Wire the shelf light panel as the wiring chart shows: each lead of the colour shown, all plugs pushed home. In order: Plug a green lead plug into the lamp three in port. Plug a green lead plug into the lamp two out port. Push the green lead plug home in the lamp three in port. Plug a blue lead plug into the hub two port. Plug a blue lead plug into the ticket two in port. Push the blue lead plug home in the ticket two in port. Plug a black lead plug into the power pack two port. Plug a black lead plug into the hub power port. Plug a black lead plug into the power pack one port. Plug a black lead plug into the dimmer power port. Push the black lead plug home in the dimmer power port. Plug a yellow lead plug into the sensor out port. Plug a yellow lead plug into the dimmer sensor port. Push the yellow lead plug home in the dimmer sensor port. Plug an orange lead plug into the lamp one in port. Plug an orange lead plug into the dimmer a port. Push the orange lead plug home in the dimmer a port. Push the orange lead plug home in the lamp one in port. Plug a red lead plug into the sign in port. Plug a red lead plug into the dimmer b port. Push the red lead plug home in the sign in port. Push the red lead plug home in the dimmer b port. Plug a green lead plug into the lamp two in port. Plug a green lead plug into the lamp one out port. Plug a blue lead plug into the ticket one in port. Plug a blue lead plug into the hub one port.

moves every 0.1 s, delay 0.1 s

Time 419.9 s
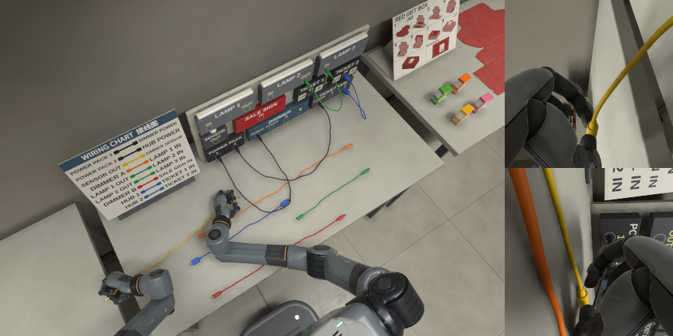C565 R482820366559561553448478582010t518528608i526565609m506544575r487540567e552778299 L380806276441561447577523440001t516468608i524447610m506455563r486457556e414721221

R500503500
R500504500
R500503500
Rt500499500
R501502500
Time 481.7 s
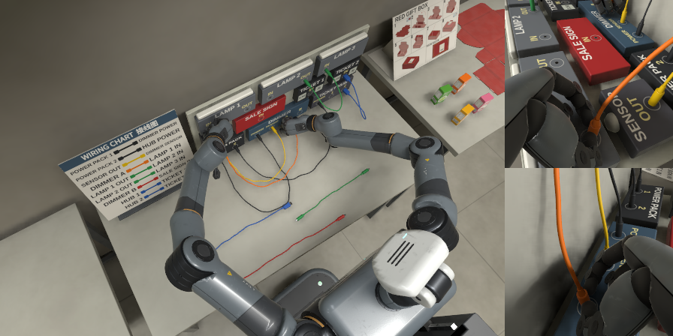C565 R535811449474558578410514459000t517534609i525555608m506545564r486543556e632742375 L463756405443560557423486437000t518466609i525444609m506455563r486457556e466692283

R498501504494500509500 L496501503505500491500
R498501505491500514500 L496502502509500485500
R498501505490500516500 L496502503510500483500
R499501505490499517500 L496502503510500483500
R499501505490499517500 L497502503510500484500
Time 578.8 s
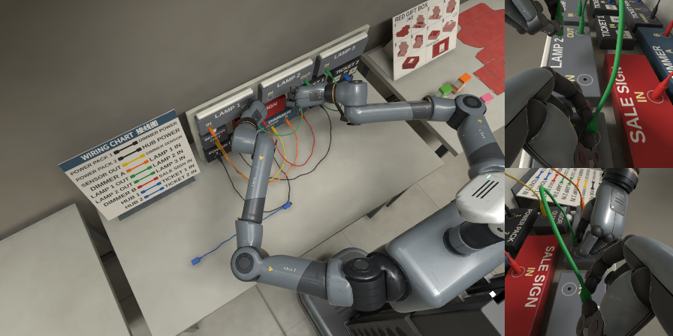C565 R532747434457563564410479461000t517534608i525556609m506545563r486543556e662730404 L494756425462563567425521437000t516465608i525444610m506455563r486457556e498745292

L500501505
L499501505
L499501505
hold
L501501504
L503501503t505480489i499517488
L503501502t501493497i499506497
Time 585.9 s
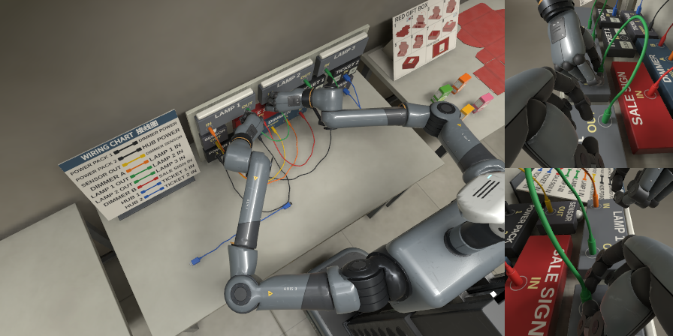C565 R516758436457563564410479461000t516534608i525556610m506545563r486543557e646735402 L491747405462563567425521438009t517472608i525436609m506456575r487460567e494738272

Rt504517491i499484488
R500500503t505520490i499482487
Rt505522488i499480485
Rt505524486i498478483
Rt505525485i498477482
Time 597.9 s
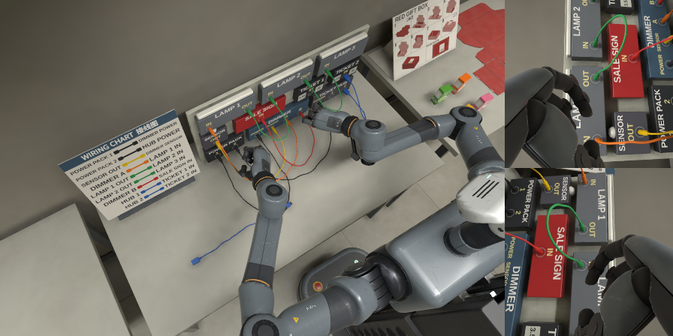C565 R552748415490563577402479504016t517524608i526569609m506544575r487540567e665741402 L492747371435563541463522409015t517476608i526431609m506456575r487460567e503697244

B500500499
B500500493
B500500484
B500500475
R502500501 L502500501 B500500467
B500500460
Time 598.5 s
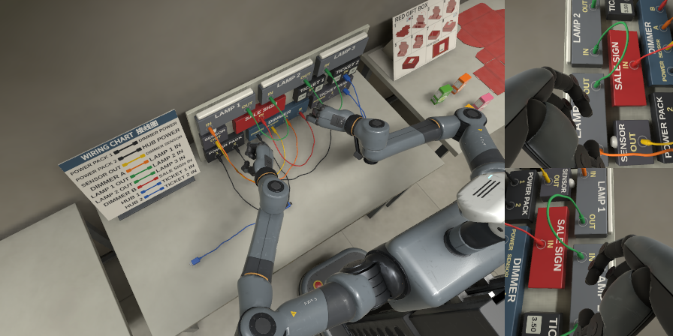C565 R557748417493563577403479508016t517524608i526569609m506544575r487540567e670741400 L496747376436563544460522411015t517476608i526431609m506456575r487460567e502697249

B500500452
B500500446
R501500501 L501500501 B500500440
B500500435
L501499500500501500500 B500500430
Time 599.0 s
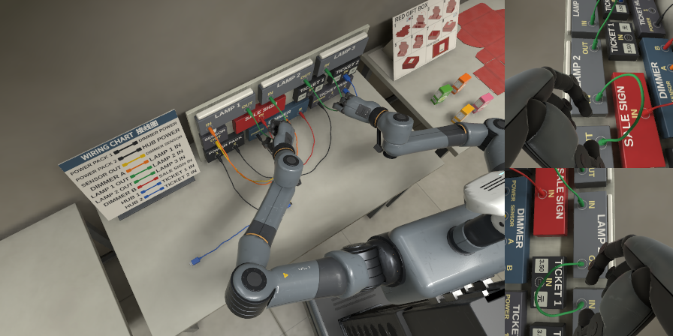C565 R584748427507563577406479526016t517524608i526569609m506544575r487540567e691741389 L516747399446563555444522420015t517476608i526431609m506456575r487460567e496698273

L501499500 B500500426
B500500423
B500500420
B500500419
R501500499 B500500418
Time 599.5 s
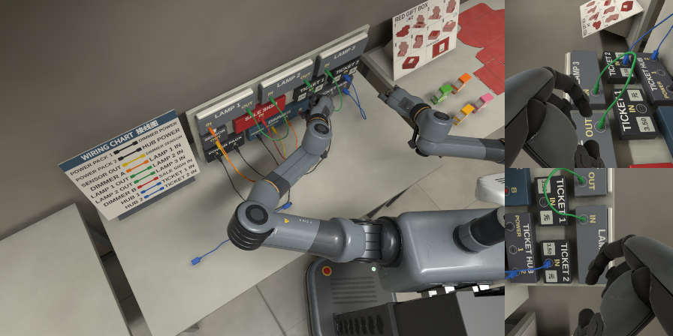C565 R625748433529563572417479552016t517524608i526569609m506544575r487540567e717741365 L552747424464563569423522440015t517476608i526431609m506456575r487460567e498698309

B500500418
B500500419
B500500422
B501500425
B501500428
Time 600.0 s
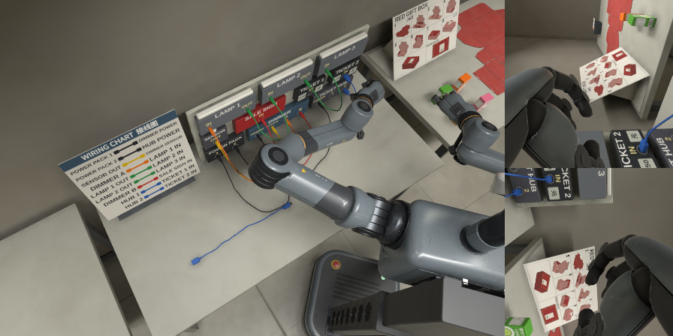C565 R670749425549563560437479574016t517524608i526569609m506544575r487540567e737741333 L598746439487563576408521466015t517476608i526431609m506456575r487460567e511698345

B500500433
B500500439
R499499499 B500500445
R499499500 L499500500 B500500451
B500500458
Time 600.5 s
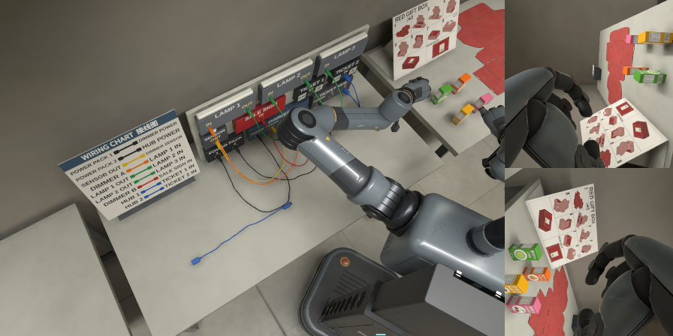C565 R703748409562563546457479588016t517524608i526569609m506544575r487540567e745741303 L637746441506563577403521490015t517476608i526431609m506456575r487460567e529698371

R499500501 L499500500 B500500466
B500500474
L499500500 B500500482
R498499500 L498500500500499500500 B500500490
B498500498
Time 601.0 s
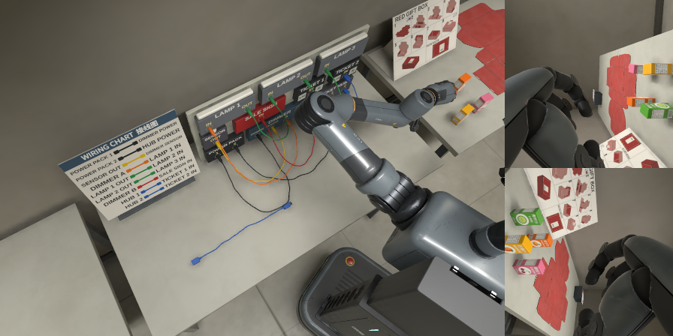C565 R718748398568563538468479592016t517524608i526569609m506544575r487540567e746741288 L655747438515563576402521502015t517476608i526431609m506456575r487460567e540698382

B490500504
R499500500 L499499500 B479500507
B467500511
B457499514
B449499517
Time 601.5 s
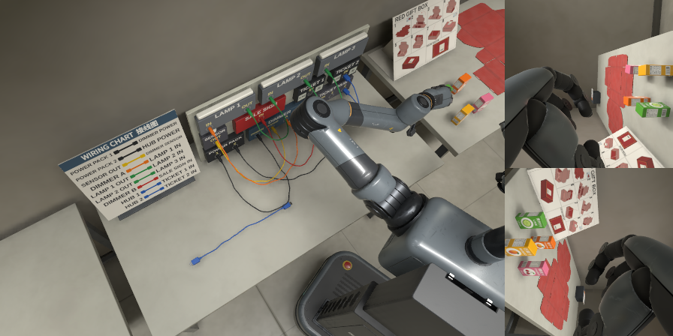C565 R712749393567564538468479592016t517524608i526569609m506544575r487540567e741741283 L649747433514564576402521500015t517476608i526431609m506456575r487460567e534697374

B442499517
B438499517
B436499518
B437499518
B439499517
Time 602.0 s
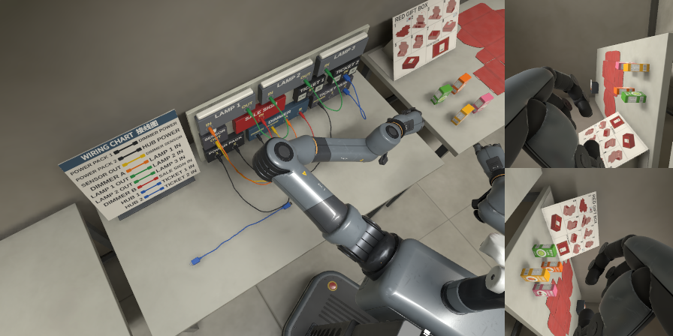C565 R684749373565563543461479590016t517524608i526569609m506544575r487540567e722741265 L619747408509563577403521493015t517476608i526431609m506456575r487460567e509697343

B443499516
R501501501500500501500 B450499514
B459499511
B469500508
B480500504
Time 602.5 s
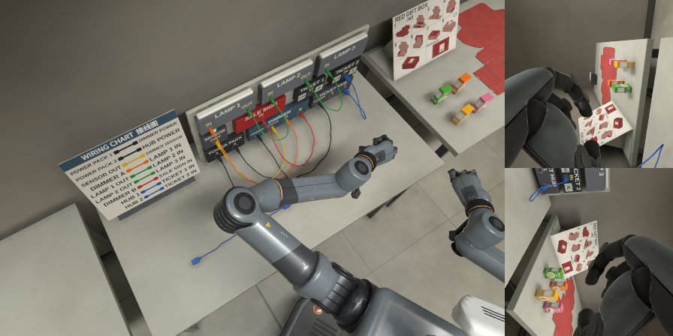C565 R661748352562563547456478587016t517524608i526569609m506544575r487540567e705741248 L594746383504563577403522488015t517476608i526431609m506456575r487460567e488697312

B491500502
B498500505
B500500511
B499500521
L498499499 B498500530
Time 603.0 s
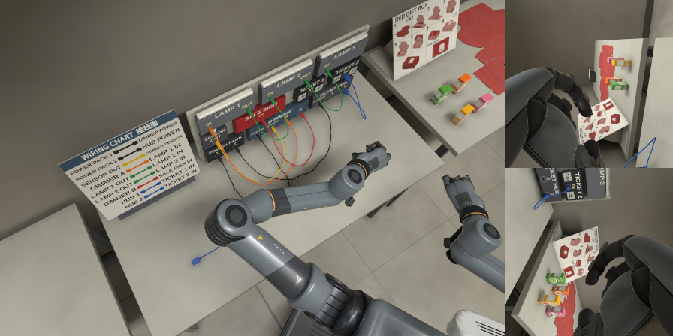C565 R656749349560564548454478586016t517524608i526569609m506544575r487540567e702741245 L589747379502563577403521486015t517476608i526431609m506456575r487460567e484697305

R497498499 B497500538
B496500545
B495500552
L499500500 B495500558
R499499499500499500500 B494500564
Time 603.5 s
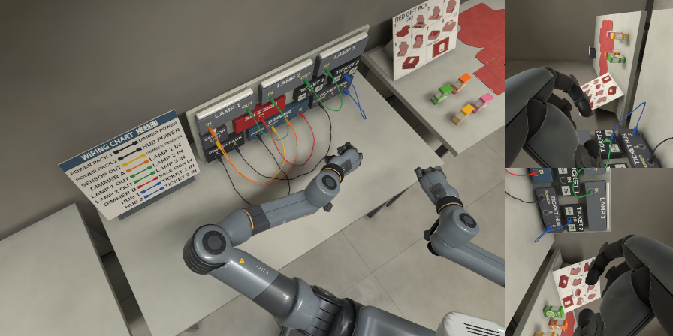C565 R635749358552564556442478578016t517524608i526569609m506544575r487540567e696741262 L564747377491563577407521471015t517476608i526431609m506456575r487460567e472697288

B494500569
B493500573
R500500500 B493499577
R500500500 B493499580
B493499582
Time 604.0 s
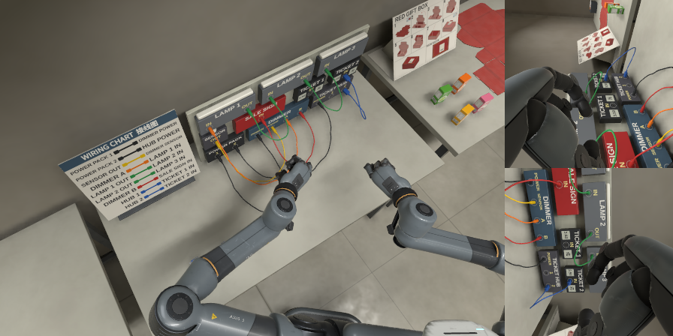C565 R596748364535564568423478560016t517524608i526569609m506544575r487540567e681741288 L522747363471563572418521448015t517476608i526431609m506456575r487460567e458696254

L500500499 B493499582
B493499581
B493499580
B493499578
B493499575
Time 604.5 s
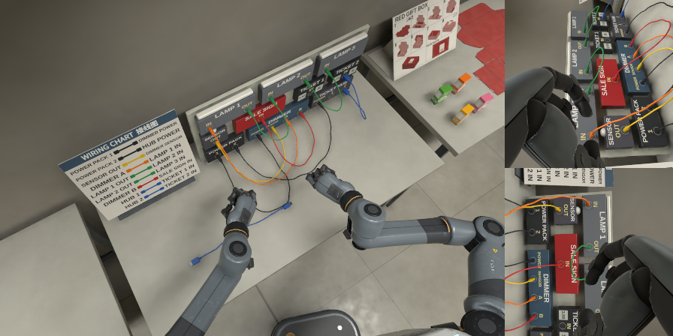C565 R551748358512564576408479533016t517524608i526569609m506544575r487540567e655741312 L481747335450563559438521425015t517476608i526431609m506456575r487460567e453696211

B493499570
B494500565
B495500560
B496500554
B496500547
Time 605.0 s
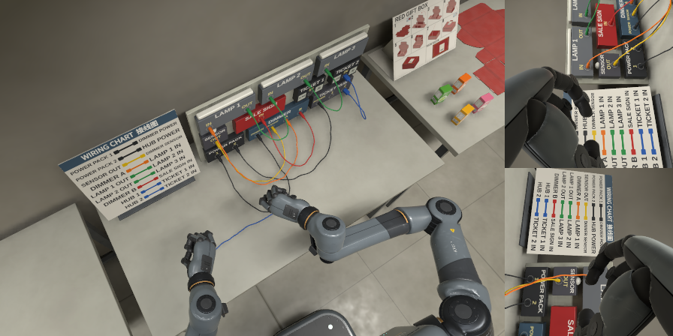C565 R515748342492564577403478508016t517524608i526569609m506544575r487540567e628741325 L454747301437563544460521411015t517476608i526431609m506456575r487460567e460696174

R501500501 B496500539
L501499501 B497500532
B498500524
B499500515
R501501502500501500500 L501501502 B499500507
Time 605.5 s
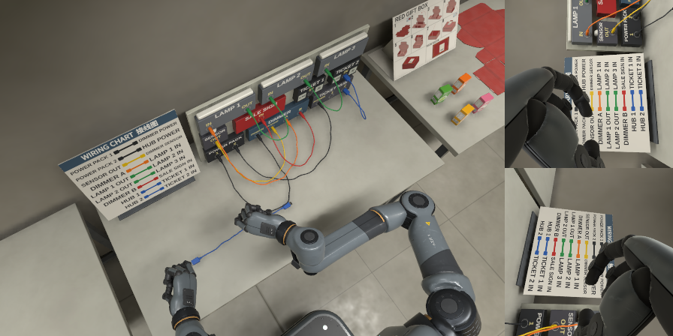C565 R498748330481564575403478494016t517524608i526569609m506544575r487540567e612741329 L443746281431563535473521406015t517476608i526431609m506456575r487460567e467697156

hold
R501500500
hold
hold
hold
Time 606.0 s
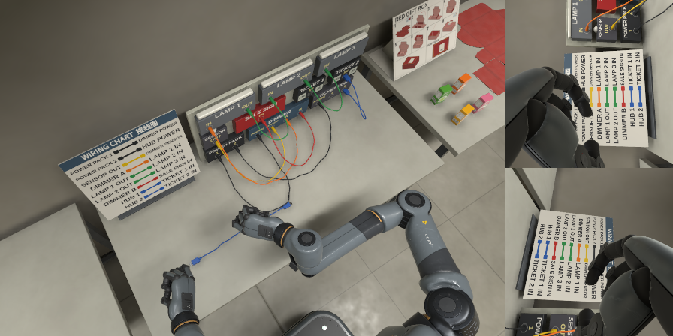C565 R497748329481564575403478493016t517524608i526569609m506544575r487540567e611741329 L443747280430563534474521406015t517476608i526431609m506456575r487460567e467698154

R506511502500505500500 L501511506500495500500
R513523503501510500500 L502524513500489501500
R516533505501514500500 L503535518500485501500
R519538506501517500500 L505540521500482501500
R521539507501518500500 L507541523500481502500e493571550
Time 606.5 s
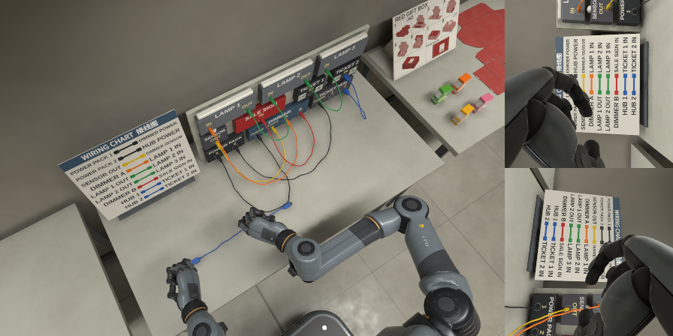C565 R503759331493563577403478509016t517524608i526569609m506544575r487540567e612746327 L443758285425563521491522403015t517476608i526431609m506456575r487460567e459723161

R522539506502518500500 L508541523500481502500e501558552
R522539505502517500500 L508541523500481502500
R521539506501517499500e499517490 L507541522500481502500
R521540506501518499500e497517490 L506541522500482502500
R521540506501518499500e497518488 L505540522500482501500
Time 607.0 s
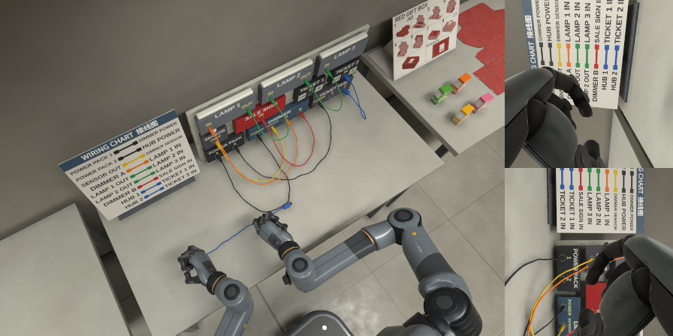C565 R516781334520561577411478540016t517524608i526569609m506544575r487540567e612757322 L445780296421561492526522406015t517476608i526431609m506456575r487460567e461755189

R521539505501517499500e497518487 L505540522500482501500
R520537505501517499500e497517487 L505538521499482502500
R518533505501514499500e497515488 L505533517499485502500
R513525504501511500500e498511491 L503526513500488501500
R507514501500506500500 L501514507
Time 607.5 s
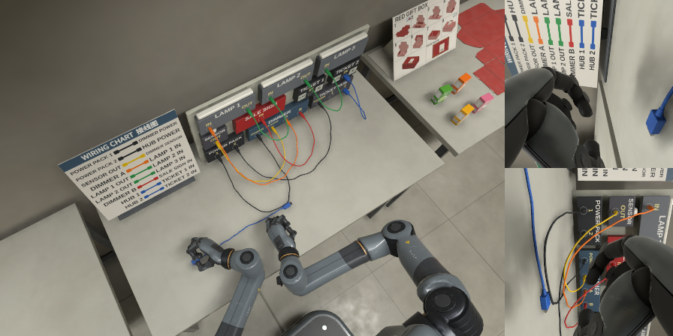C565 R528801337543559569427477564016t517524608i526569609m506544575r487540567e611767315 L448801306426558466554522419015t517476608i526431609m506456575r487460567e474768214

L501504502
L500500499500500500500
R500499500500500500500
hold
hold
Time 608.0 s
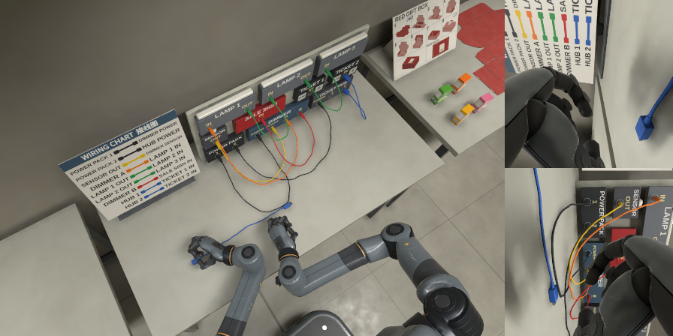C565 R529803337545559567429477567016t517524608i526569609m506544575r487540567e610768313 L448803307427558464557523421015t517476608i526431609m506456575r487460567e477769218

L499500500
R500500500 L498501500
hold
L500500500
hold
hold
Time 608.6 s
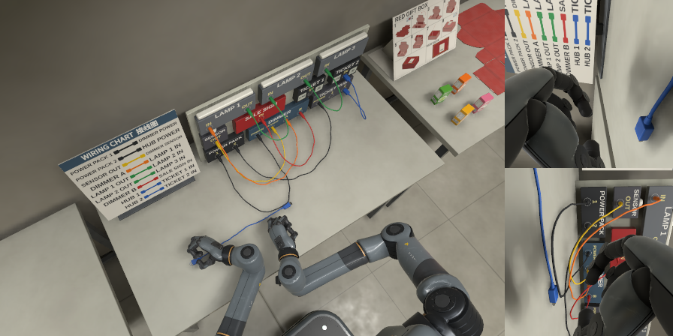C565 R529803337545559567429477567016t517524608i526569609m506544575r487540567e610768314 L447803307427558464557522421015t517476608i526431609m506456575r487460567e477769218

L496512499500498500500
L492525499500496500500
L493531500500496500500
L495529500501497500500
L498522500
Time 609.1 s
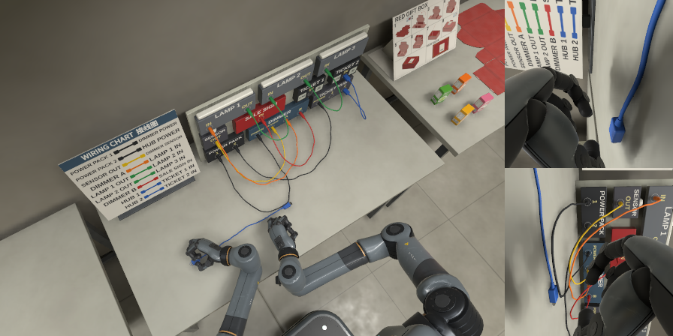C565 R529803337545559567429477567016t517524608i526569609m506544575r487540567e610768314 L445814307429558460561522424015t517476608i526431609m506456575r487460567e480771220

L500514499500500500500
L501507500
hold
hold
L500503500
L501505500t501497500i500502500
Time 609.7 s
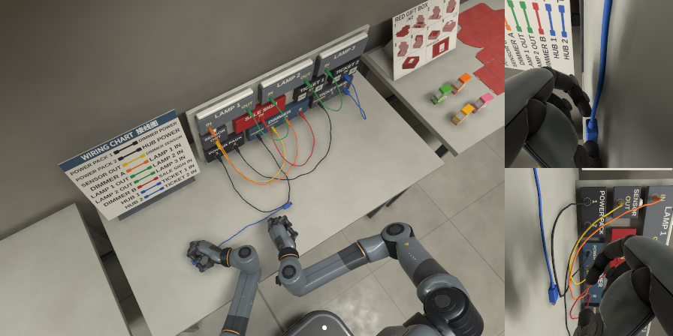C565 R529803337545559567429477567016t517524608i526569609m506544575r487540567e610768314 L445819307430558460562523425015t517476608i526431609m506456575r487460567e483772222

L501505500t501495500i499505500
hold
Li499505500
Li500505500
R499500501
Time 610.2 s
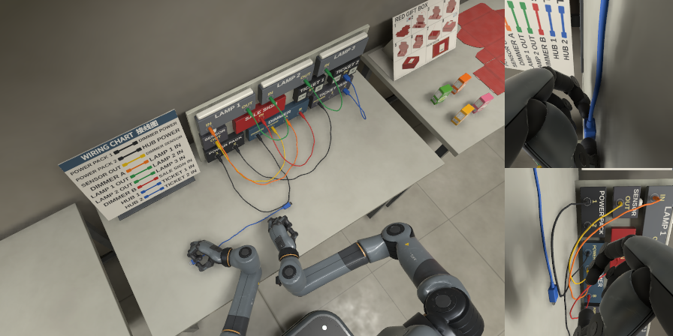C565 R529803337545559567429477567016t517524608i526569609m506544575r487540567e610768314 L445820307429558460562523425010t516472607i526434609m506456575r487460567e483772222

Lt501498500i499505500
Lt501498500i499505500
Lt501498500
Lt501497500i500505500
Lt501500500i500506500
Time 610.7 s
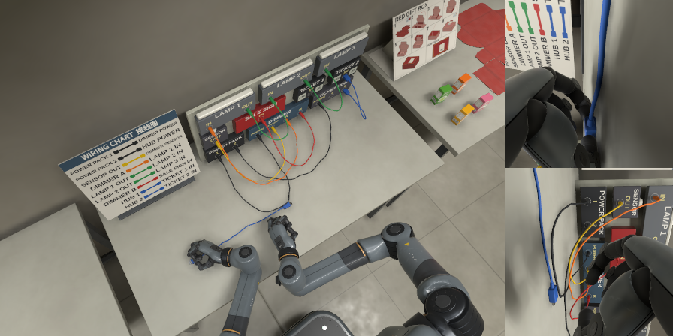C565 R529803337545559567429477567016t517524608i526569609m506544575r487540567e610768314 L445820307429558460562524425006t517469608i525438609m506456575r487460567e483772222

Lt501498498i500505497r500500499
Lt502488494i499513492m500500497r500500497
Lt503479489i498520486
Lt504478488i499521486m500500497r500500497
Lt504477488i498522486m500500497r500500497
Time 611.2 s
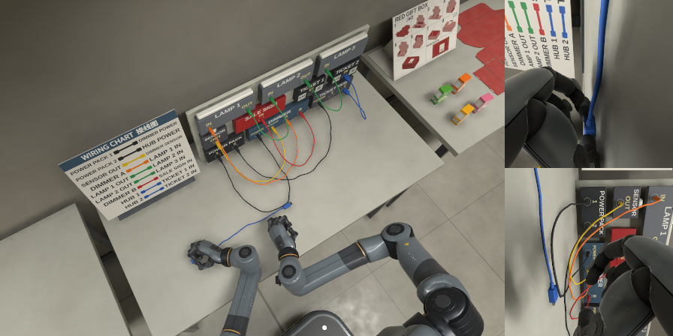C565 R529803337545559567429477567016t517524608i526569609m506544575r487540567e610768314 L445820307429558460562524425004t516468607i525439608m506456572r487460564e483772222

Lm500500497r500500497
Lm500500497r500500497
Lm500500497r500500497
hold
L499504497t506478487m500500497r500499497
L492498493
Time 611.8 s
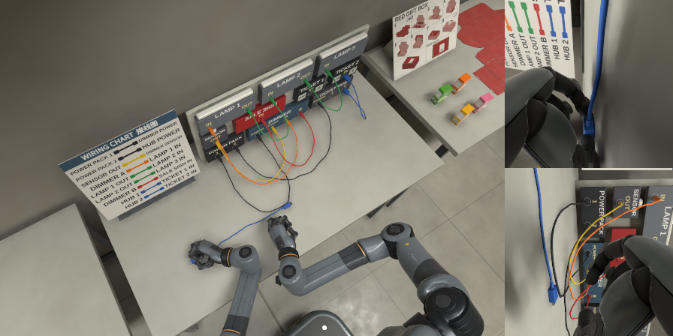C565 R529803337545559567429477567016t517524608i526569609m506544575r487540567e610768314 L445820307429558460562524425003t515467607i525439609m506456567r487460559e483772222

L483491488m500500497e484494486
L477483485500501500500t506479488i499521486r500499499
L476481484t505483491i499517489m500499497r500499499
L475484483t504488494i499514492r500499498
L474488483499501500500t503491495i499511494r500499499
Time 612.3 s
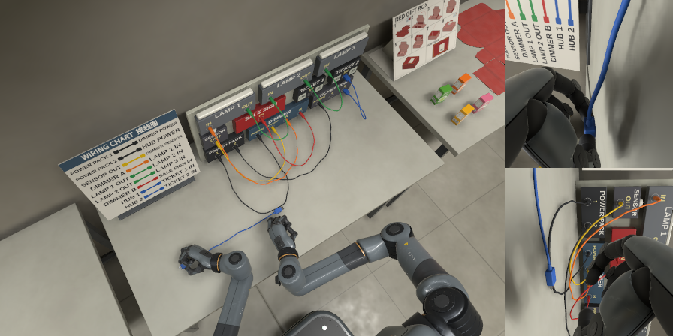C565 R529803337545559567429477567016t517524608i526569609m506544575r487540567e610768314 L436814301429559461561523424003t516467607i525440609m506456564r487458557e476770214

L473493482
L472496482t503490495
L473498482m500500501
L477496485500501500500e490491484
L495494496e494493494
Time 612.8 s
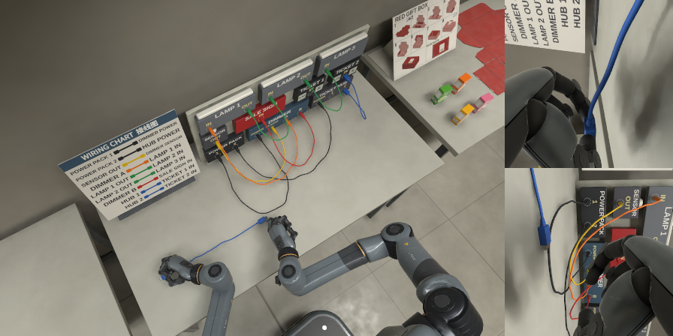C565 R529803337545559567429477567016t517524608i526569609m506544575r487540567e610768314 L421810291429558461560522423004t516468607i525440609m506455562r486457556e469766204

L511493506
L512494507
L505497504
hold
hold
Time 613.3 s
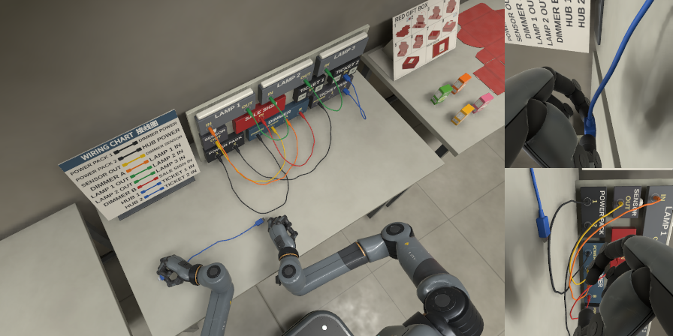C565 R529803338545559567429477567016t517524608i526569609m506544575r487540567e610768314 L422807292428558462559522423004t516468607i525440609m506455563r486457556e468765203

hold
hold
R491499504500505500500 L508498495500504500500
R481497509500509500500 L517495490500509500500
R473494511500512500500 L522493484500513500500
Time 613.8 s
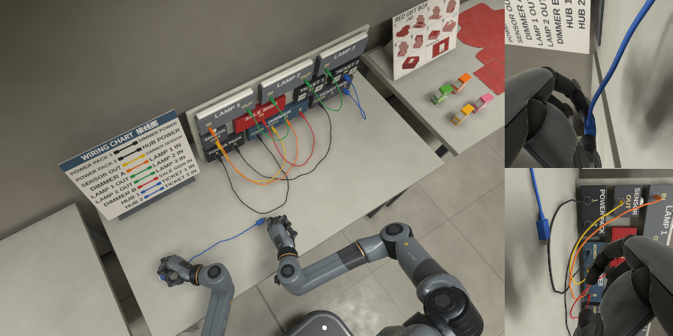C565 R528803338547559566431477569016t517524608i526569609m506544575r487540567e608769313 L424807291427558464557522421004t516468607i525440609m506455563r486457556e468765202

R468494513500515500500 L526492482501515500500t503487494i499513492
R463497510500515500500 L527496482500514499500t504485493i499515491r500500501
R460501506500513500500 L525502485500513499500t504483491i499517489e495490472
R465504501500510500500 L518507489500510500500t504480490i498519487
R473506497500506500500 L511510493500506500500t505478488i499521485
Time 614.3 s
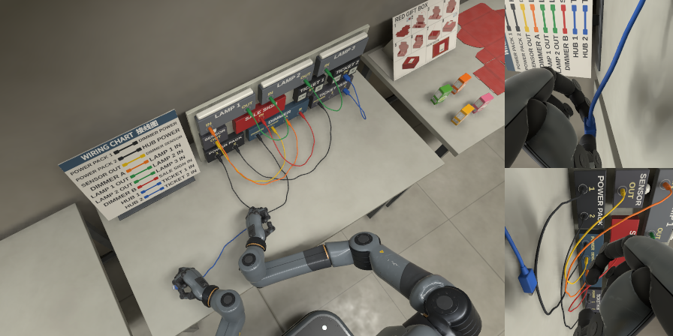C565 R510802343563558551452478585016t517524608i526569609m506544575r487540567e581767304 L437804283421559484535523409004t517468607i525440609m506455563r486457556e465760184

R485504497 L506507497500503500500t505477487
Lt505476487i498523484
hold
hold
hold
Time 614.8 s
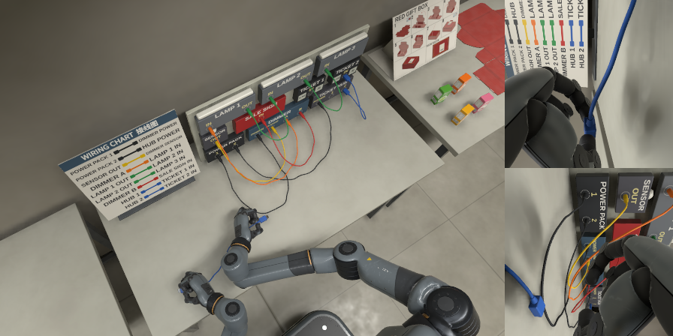C565 R503803342566558548456478587016t517524608i526569609m506544575r487540567e571765298 L440807282420558489529523407004t516468607i525440609m506455563r486457557e465760181

hold
hold
R506508506500501500500
R512516511500502500500
R516522515500503500500
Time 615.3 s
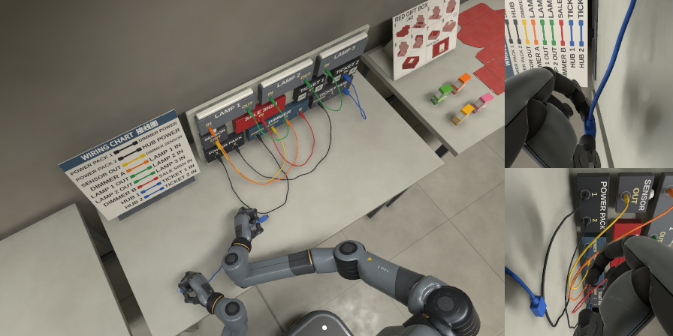C565 R504804343566558547457478587016t517524608i526569609m506544575r487540567e571765299 L440807282420559489530523407004t516468607i525440610m506455563r486457557e465760181

R516524516500503501500e508504503
R512524512e505503500
R507520506e500504497
R503515502500500500500
R501511500
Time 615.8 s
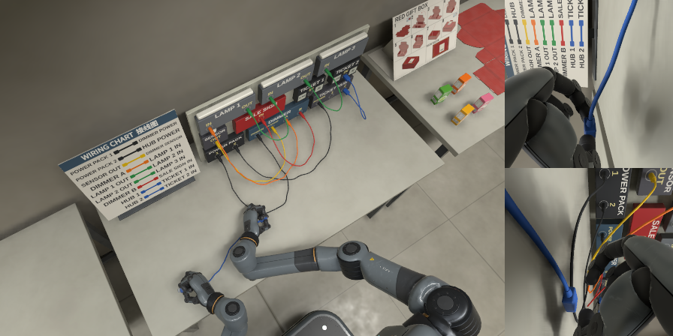C565 R511817350567559545460477589016t517524608i526569609m506544575r487540567e574768298 L440807282420559489530523407004t516468607i525440610m506455563r486457557e465760181

R500506500
hold
R500500500
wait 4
R500500499
hold
hold
